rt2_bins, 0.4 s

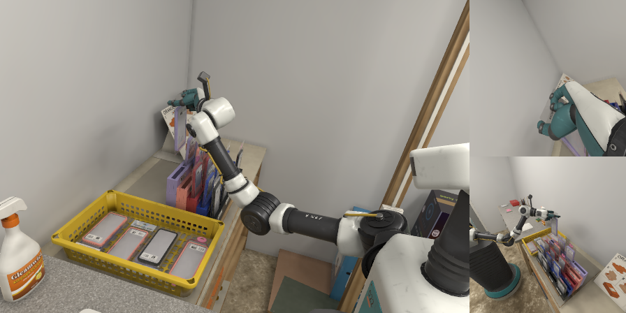R 631 -562 1325, 93 -18 -32, -13 -98 18, 39, tips 16 20 124, 21 42 63, 3 106 125, -10 38 59, -21 38 54. Base. Camera 316 398 1650, 9 -89 -45, -98 -16 13

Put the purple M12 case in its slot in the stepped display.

0 128 132 85 122 128 128 191 128 128 128 128 128 128 128 128 128 128 128 128 128 128 128 128 128 128
